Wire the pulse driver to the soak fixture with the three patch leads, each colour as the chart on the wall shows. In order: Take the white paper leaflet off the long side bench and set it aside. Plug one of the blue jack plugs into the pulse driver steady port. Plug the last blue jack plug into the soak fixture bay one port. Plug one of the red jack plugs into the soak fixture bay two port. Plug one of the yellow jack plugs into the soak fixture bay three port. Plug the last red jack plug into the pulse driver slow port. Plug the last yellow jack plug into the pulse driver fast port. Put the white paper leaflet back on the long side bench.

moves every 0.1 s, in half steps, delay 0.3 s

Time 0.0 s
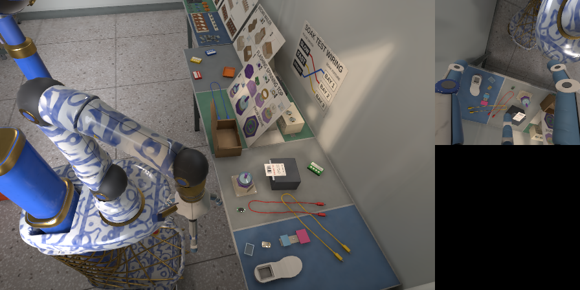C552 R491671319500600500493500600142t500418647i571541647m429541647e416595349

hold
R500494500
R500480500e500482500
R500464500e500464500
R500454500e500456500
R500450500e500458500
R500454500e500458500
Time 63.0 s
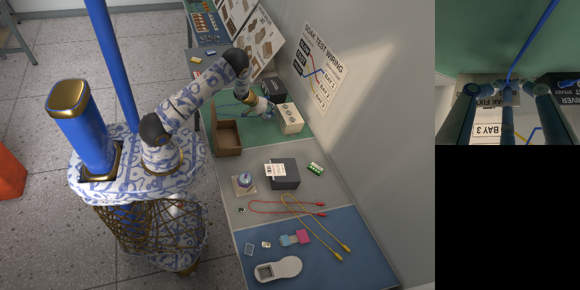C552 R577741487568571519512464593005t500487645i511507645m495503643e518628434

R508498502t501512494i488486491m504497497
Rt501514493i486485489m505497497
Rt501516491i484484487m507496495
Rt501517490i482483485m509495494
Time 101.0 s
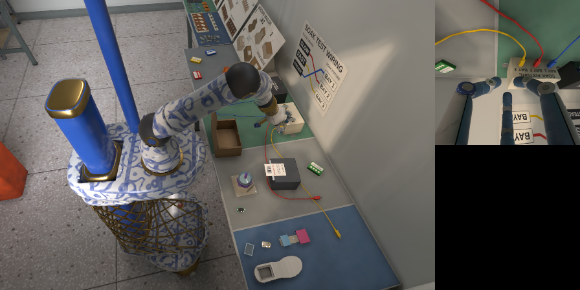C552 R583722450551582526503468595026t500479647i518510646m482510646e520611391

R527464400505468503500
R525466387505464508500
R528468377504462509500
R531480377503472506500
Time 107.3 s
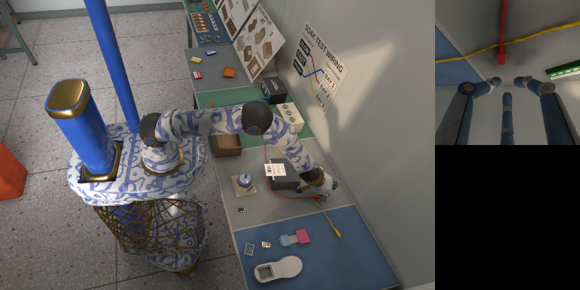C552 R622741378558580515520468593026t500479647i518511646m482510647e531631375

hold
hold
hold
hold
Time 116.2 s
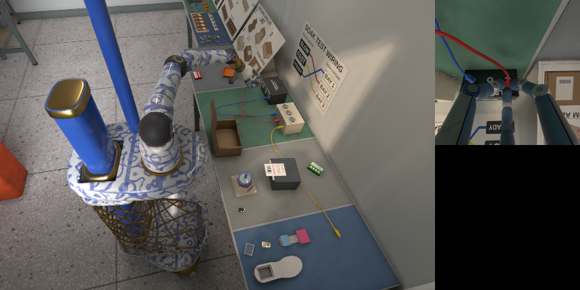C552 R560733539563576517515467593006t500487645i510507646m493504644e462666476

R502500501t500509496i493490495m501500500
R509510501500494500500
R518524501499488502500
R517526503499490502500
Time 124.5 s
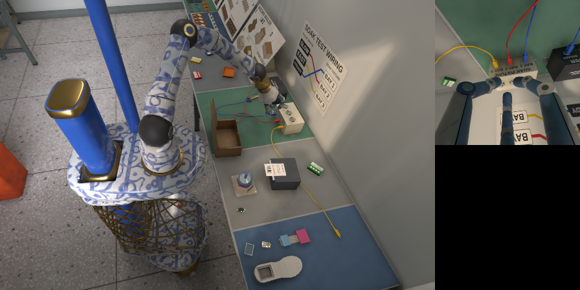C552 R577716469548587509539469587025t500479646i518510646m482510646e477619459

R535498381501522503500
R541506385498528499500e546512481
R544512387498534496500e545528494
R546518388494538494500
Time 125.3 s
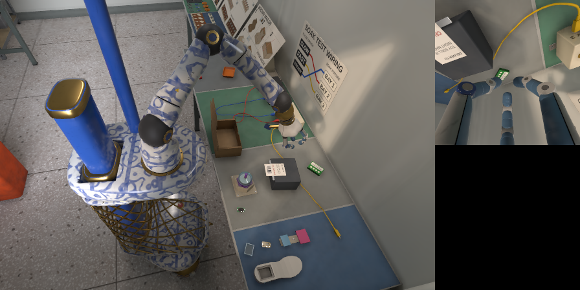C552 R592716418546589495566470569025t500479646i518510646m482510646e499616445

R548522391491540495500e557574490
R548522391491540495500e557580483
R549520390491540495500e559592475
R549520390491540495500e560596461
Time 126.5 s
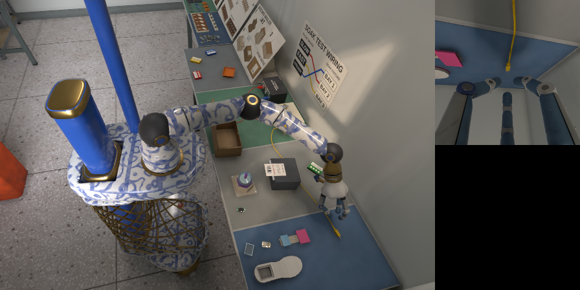C552 R622730346524580445595470499025t500479646i518510646m482510646e535666418

hold
hold
hold
R500500500
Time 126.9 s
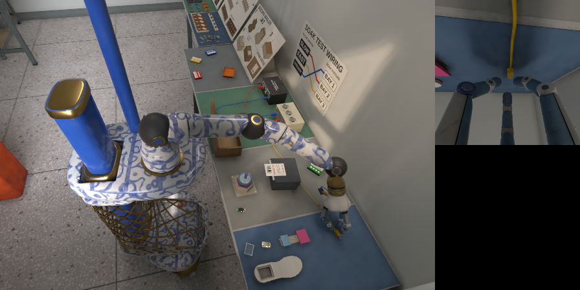C552 R625740340521579442595470493025t500479646i518510646m482510646e538675407

hold
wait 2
R505512496
R509524493
R508528495
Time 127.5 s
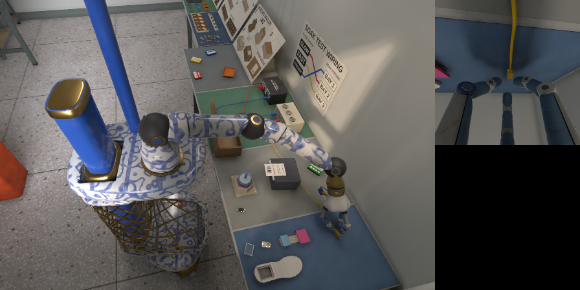C552 R625740340521579442595469493025t500479646i518510646m482510646e538675407

R504522498
R502512501
hold
hold
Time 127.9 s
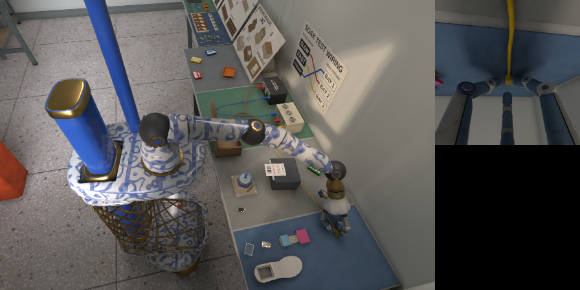C552 R626745339521579442595469493025t500479646i518510646m482510646e538678403

Rt500504501i496498500m504498500
R500502500t500509501
Rt500504500i496498500m504498500
Rt500505500i496498500m504498500
Rt500501500i496498500m504498500
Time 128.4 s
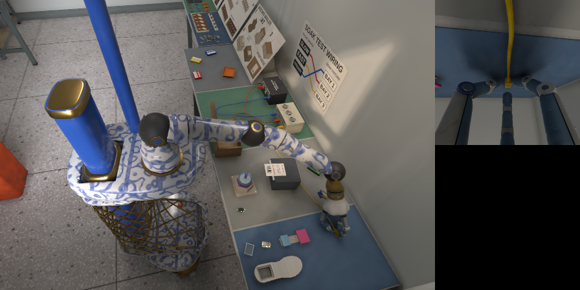C552 R626746339521579442595469493023t500480646i517510646m483510646e538679402

Rt500503499i497498499m503498499
Rt500509495i489493493m510494494
Rt500515491i481488487m517490488
Rt500517490i480486485m518490487
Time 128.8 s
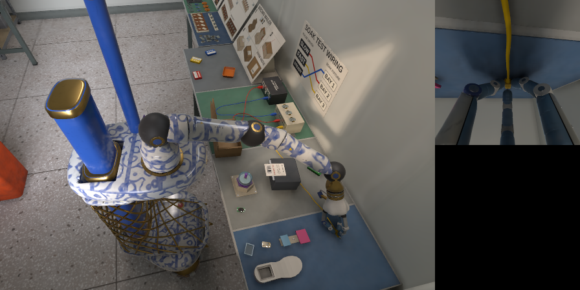C552 R626746339521579442595469493014t500486647i514508647m487507647e538679402

Rt500513493i484487489m508496495
Rt500513493i484486488m505497497
hold
R500490500t500514492i484485487m505497497
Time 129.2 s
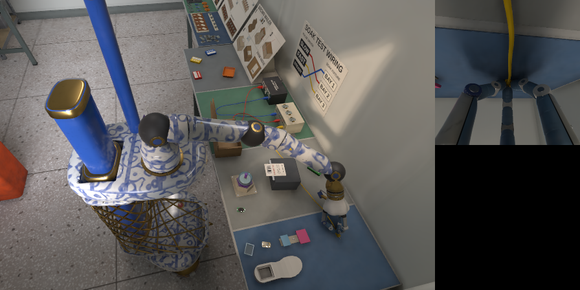C552 R626746339522579442595469493003t500489645i511509646m497502641e538679402

R499474502e499490513
R498460503t500515491i483484486m506497497e497482521
R499456506i483483486
R500468504t500516491
Ri483482486
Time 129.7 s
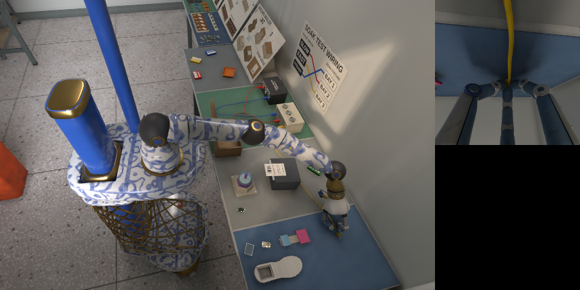C552 R626744339521579442595469493003t500489645i511508645m497502640e538678403

R500496500
hold
Ri483481485
hold
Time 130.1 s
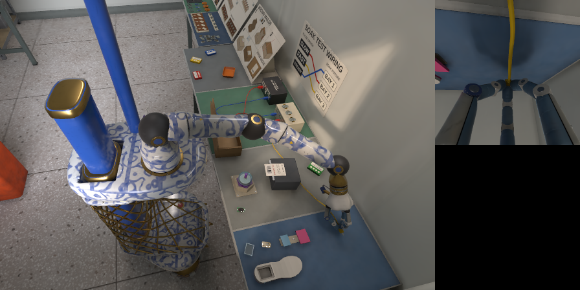C552 R626737340522579442595469493003t500489645i511508645m497502641e538674406

R499486506500498500500m505498498
R498462515500494500500
R495446536497484498500t501517490i483480484m504499498
R495440564495468497500
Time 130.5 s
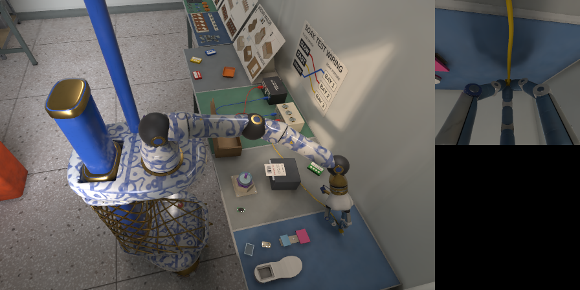C552 R626737340522579442595469493002t500489645i511508645m497501641e538674406

R490446587493460496500e463442606
R488454595493458496500t501517490m503499499e454440598
R484466598495458497500e452436581
R479478599496460500500t501517490i483480484m502500500e452434565
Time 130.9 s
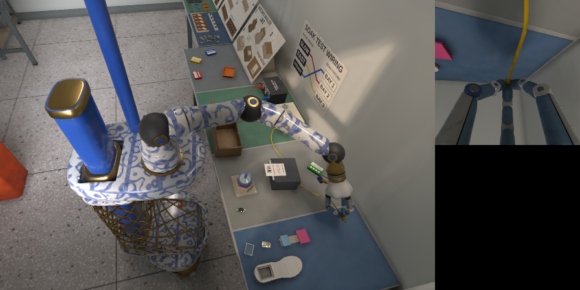C552 R625725350533577445594467510002t500488645i511507645m498501641e535665419

R475492601497462501500e450436554
R474500603500464500500
R473504600500468500500
R472506602500468500500
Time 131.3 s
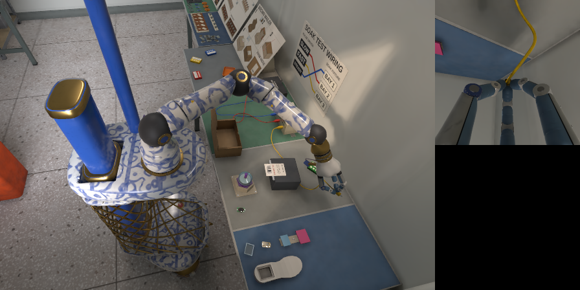C552 R622719372550574456585466540003t500488645i511507645m498502641e525651437

R470504601500466500500t501517490i483479484m501500500e465430500
R468502597502468501500e472426484
R469502588501470503500
R470504578501474503500t501517490m500500501e502414418
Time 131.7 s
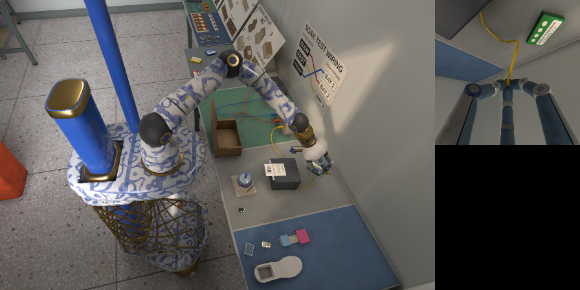C552 R616720394560574469572466560003t500488645i511507645m497502641e515636444

R474500568500478500500e512424400
R472492574500476500500t501517489e504448426
R466494589502472501500t501517490e495468457
R460498595502472501500t501517489m500499499e491476481
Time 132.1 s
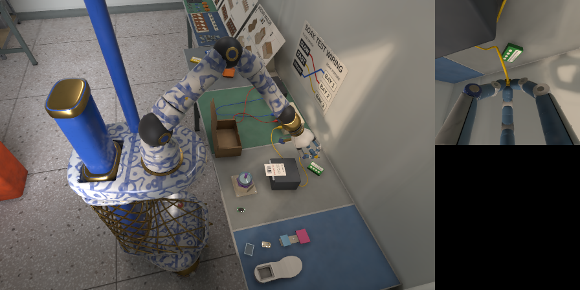C552 R610722411564574481560467573003t500488646i511507645m497502642e512620435

R455498592502472501500t501517490i483480484e486482492
R448498588502476501500t501517490m500499500e483484501
R440498585502480501500t501517489e478484510
R437496583500482500500t501517489e475484515
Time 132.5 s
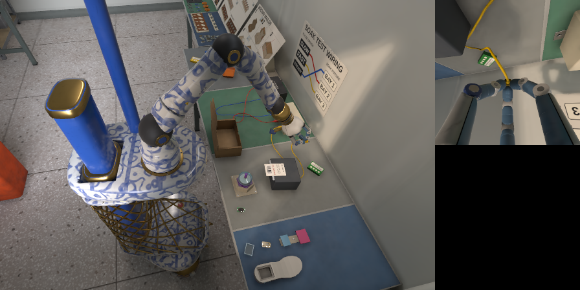C552 R602721432567574495543467584004t500488645i511507645m496502642e511611424

R433496581500482500500t501517489e470486519
R433496579500484500500t501517489m499500500
R432496580502484501500t502518489
R436496581500484500500t502518490
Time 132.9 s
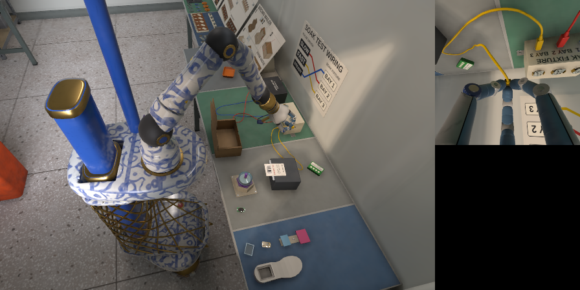C552 R589720451567574505530467589003t500488645i511507645m496502642e506607426

R436500588500486500500t502517490
R446504596499490502500t502517490m499499501
R456508606501492503500t502518490e471522553
R469510612t502518490e481532552
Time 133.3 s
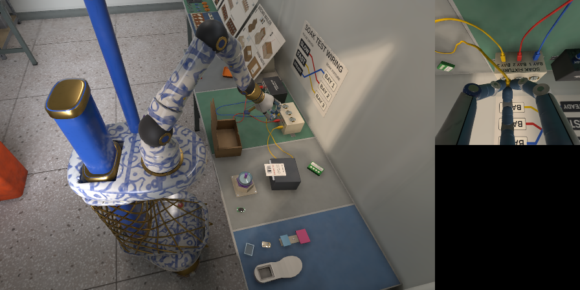C552 R575720469566574513519467592004t500488645i511507645m496502642e499605432

R475514617t502518489e490542552
R478516619t502518490
R478516619499500502500t502518490m501499500
R481516619t502518490
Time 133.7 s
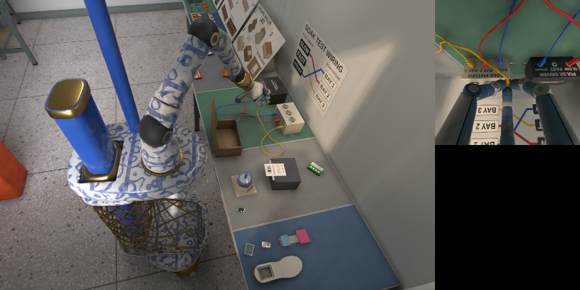C552 R566722493565575516515467593004t500488645i511507645m495502643e492610443

R486520615503498499500t502518490
R502526587503498495500t502518489
R519534551505500491500t502518489
R523526520505500491500t502518489
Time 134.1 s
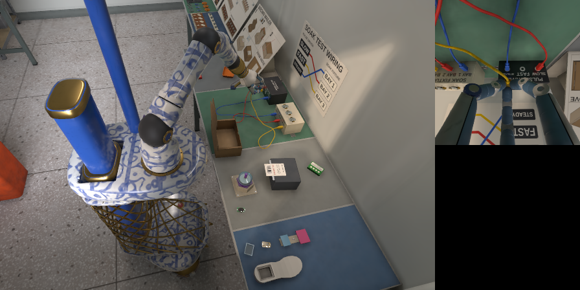C552 R562726519564576515516468593004t500488645i511507645m495502643e494622453

R513510505t502518489
Rt502518490
Rt502518490
Rt502518490
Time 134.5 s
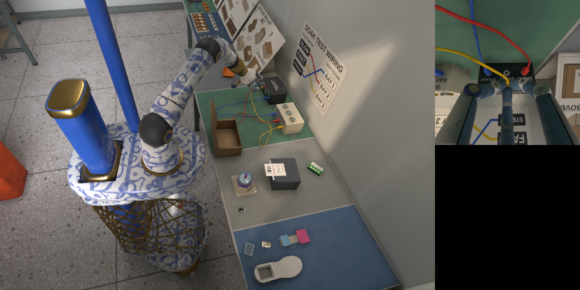C552 R565731529567572516514466593004t500488645i511507645m495502643e495636460

Rt502518489
Rt502518489
Rt502518489
Rt502518489
Rt502518489
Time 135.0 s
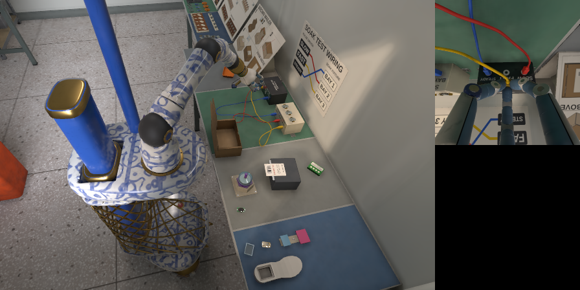C552 R565731529567572517514465593004t500488645i511507645m495502643e495636460

R500500500t502518489
R503516499501502498500t502518489
R504538498500506496500t502518489i484481485
R504546498500506496500t502518489
R505536499t502518489e493528512
R506522497501500498500t502518489
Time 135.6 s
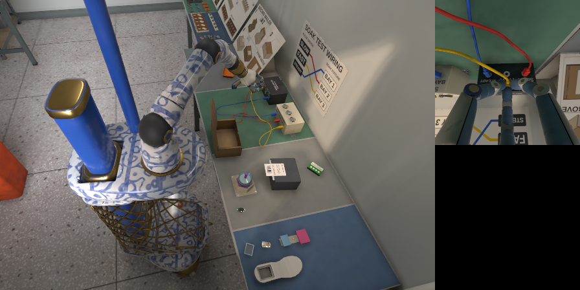C552 R565733529568571517514465592004t500488645i511507645m495502643e495637460

R507508500t502518489
R511502502t502518489
R512500503t502518489
R512500503t502518489
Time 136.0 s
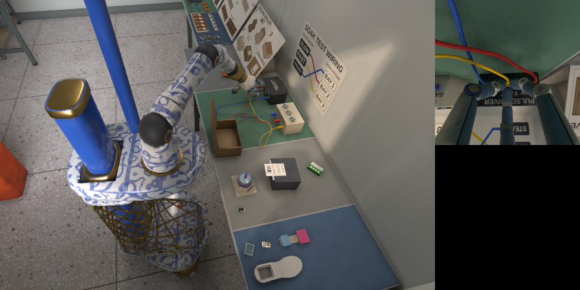C552 R566740528570570515516464592004t500488645i511507645m495502643e494643463

R514500504t502517489
R512500503t502517489
Rt502518489
R507500500t502518490
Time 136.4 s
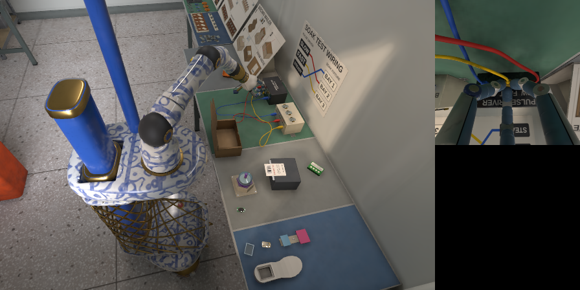C552 R568741529570570515515464592004t500488645i512507645m495502643e495645463

Rt502518490
Rt502518490
R509500501t502518490
R513500501t502518490
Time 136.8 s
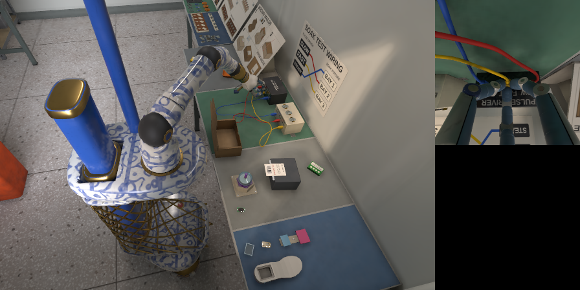C552 R569741529570570516515464592004t500488645i512506645m495502643e496646463

R515500502t502518490
R518502501t502518490
Rt502518490
Rt502518489
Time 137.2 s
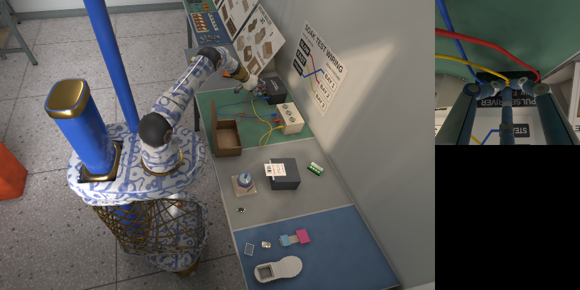C552 R570741529570570516516464592004t500488645i512506645m495502643e496646463

Rt502518489i483483486
Rt502518489
Rt502518489
R504500500t502518489
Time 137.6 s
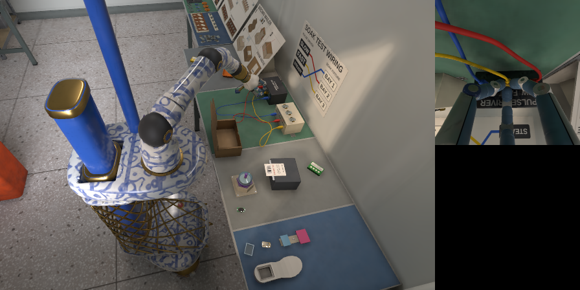C552 R571741529570570515515464592005t500488645i512505645m495502643e497647463

R499500497t502518490
R497500498t502518490
R497500498t502518490m501499499
Rt501512494i489487492m497501501
Rt501512494
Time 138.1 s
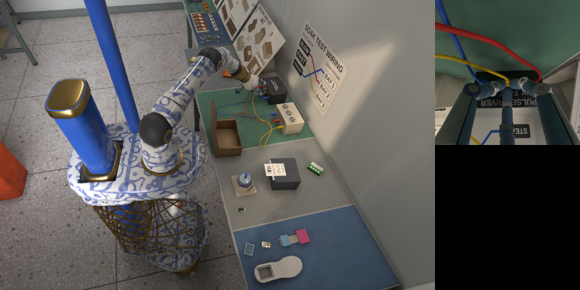C552 R571741529570570516515464592005t500488645i512506645m495502643e497647463

Rt501512494i488490493m507497495
R501500498t500506497i494494496m505498497
Rt500500499i500499500m500500501
R498488499498500503500t500499500i501500500m497501502
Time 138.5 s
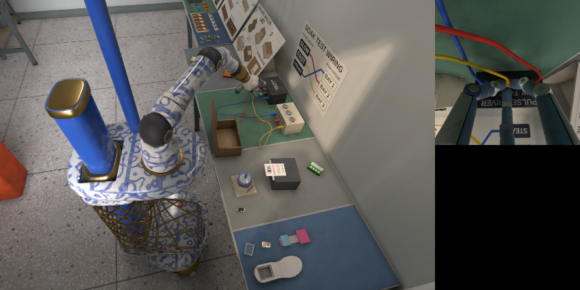C552 R570741529570570516515464592006t500488645i512507645m493503644e497647463

R492472498498500508500t500498499i501500499m497502501
R485450498497500512500t500498500i501500499m497502500
R481434496498500515500t500495500i504502500m492505501
R475424495497500517500t500495501i504502501m491506502
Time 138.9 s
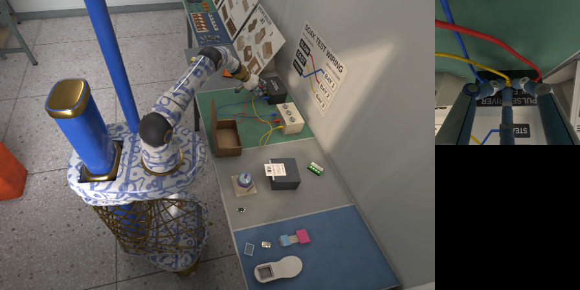C552 R570739529569571515516465592008t500487646i514508646m494503643e497646462

R468420491496500514500t500495501m491505502
R468432491496500511500i502501501m494503502e494446475
R474446494498500508500m497502502e491460483
R483468497m498501501e493476489
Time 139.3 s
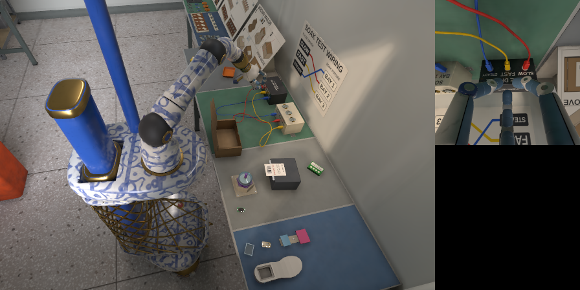C552 R566728528562577514519468593017t500482645i516509645m488507644e500635457

R494486499
hold
hold
hold
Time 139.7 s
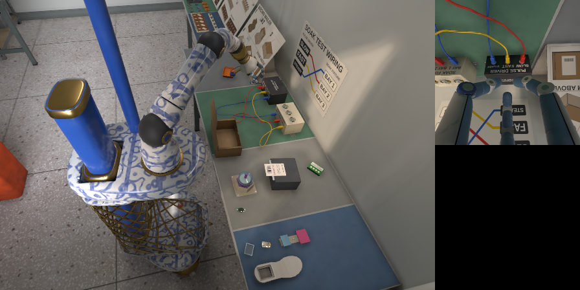C552 R560716527558581513521471593025t500480646i518510646m482510646e498626452

R501498498
R505496499503502499500
R514490499509504496500
R522484502514504492500e503490490
R528478500519506491500e505486487
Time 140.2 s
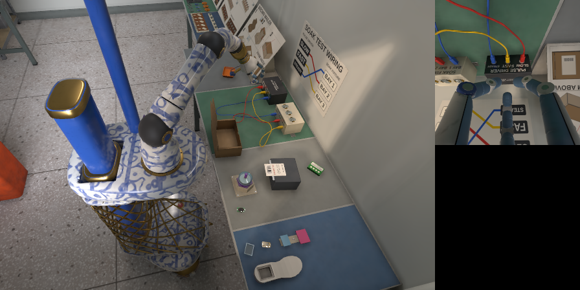C552 R560716527557581513521470593025t500479646i518510646m482510646e498626452

R532476501525508489500e502482485
R532472501531508491500e503480483
R530470501534506494500e503476479
R524472498536504498500e504474477
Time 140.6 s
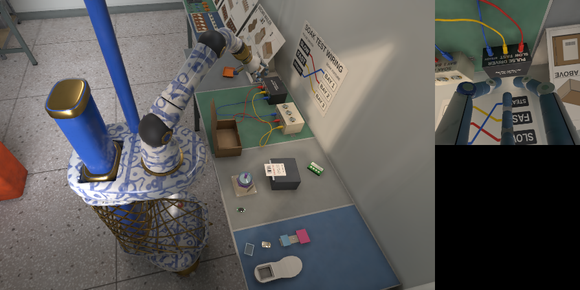C552 R566712527563576519523458588025t500479646i518510646m482510646e499624451

R515476495537502504500e502472473
R504484489537500512500e501470470
R493492480534500520500e502468469
R481502470529500529500e502468466
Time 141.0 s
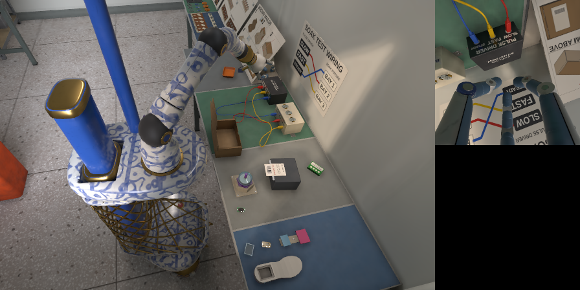C552 R571706528566567535525437573025t500479646i518510646m482510646e500619446

R470514457523502537500e500470465
R459526441514504543500e497470466
R453534423505508550500e496470467
R448542407497514552500e493472468
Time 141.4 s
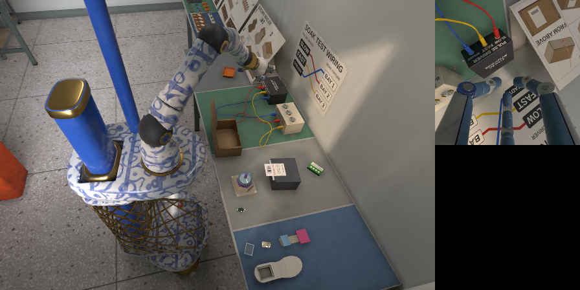C552 R569705523555567550537427557025t500479646i518510646m482510646e500612440

R445542393488520551500e490472471
R443542380480524549500e489474472
R445538370475528546500e488476474
R448532372471530541500e487480478
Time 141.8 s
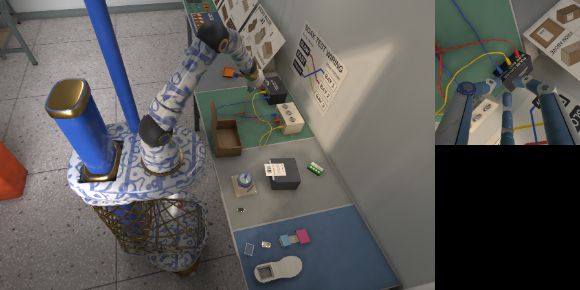C552 R557713505533581549565443550025t500479646i518510646m482510646e499606432

R453526375468532534500e488484481
R460518383468530527500e490486482
R465510394469528521500e492488486
R472506409474524517500e493490489
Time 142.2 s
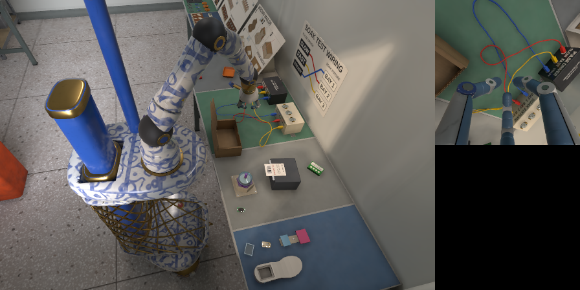C552 R545721477513595528588476540025t500479646i518510646m482510646e497600425

R479502429478520513500e495494492
R484500449482514508500e496496495
R491500469488510505500
hold
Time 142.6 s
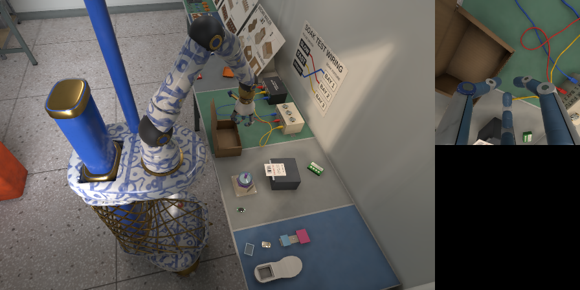C552 R537724454502600507597496525025t500479646i518510646m482510646e495597420

R500500500
hold
hold
hold
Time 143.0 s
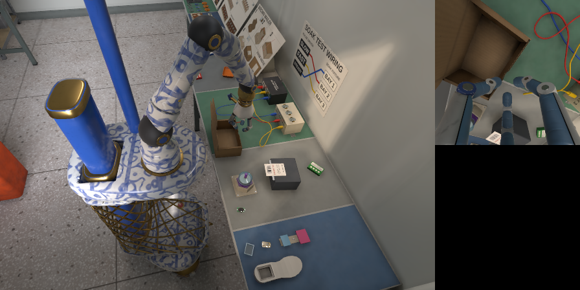C552 R535724448500600500598500519025t500479646i518510646m482510646e495596419

R501518503t500498500i502501500m498501500
R501536503t500492500i507504500m494504500
R499546502t500490500i509505500m492505500
R499550502
R497552501
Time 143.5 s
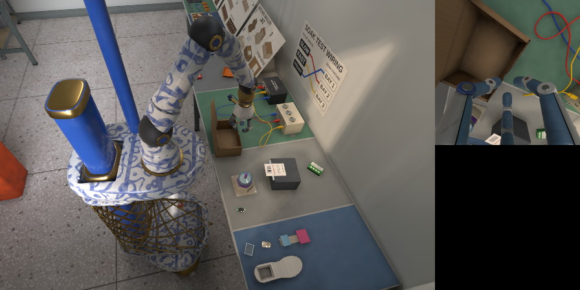C552 R535726449500600500598500519027t500478646i519511646m481511646e496597420

R494552499
R483534497
R473514495
R469502493
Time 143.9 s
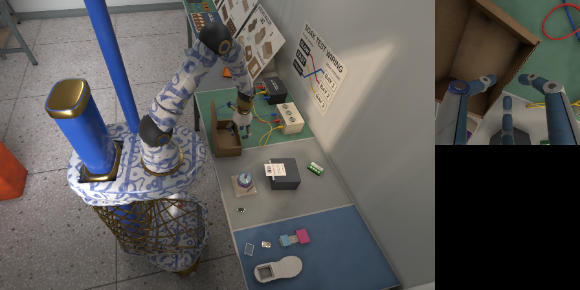C552 R535736449500600500598500519045t500469646i527515646m474515646e501603425

R470500492
R469500493
R471500494
R483500497
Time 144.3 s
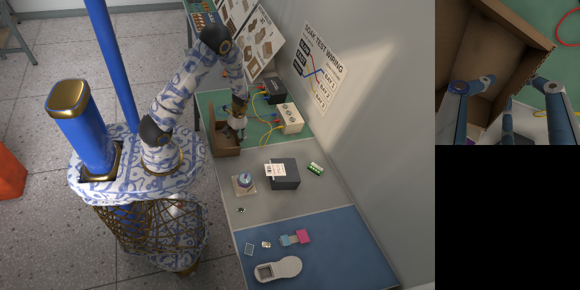C552 R529741448500600500598500519046t500469646i527516646m474515646e502604427

R497496498
R506482501
R512464503
R511444502
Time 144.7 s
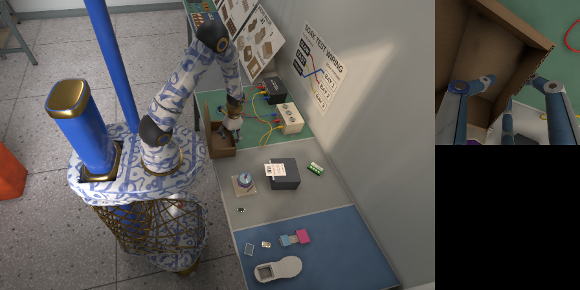C552 R525741447500600500598500519046t500469646i527516646m474515646e500603427

R504428500498498499500
R500420500
R502422501
R504436500
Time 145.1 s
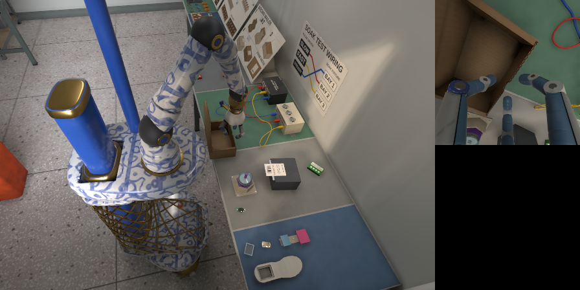C552 R527731447500600500598500519046t500469646i527515646m474515646e496599424

R503452499
R500476500
R500492500
hold
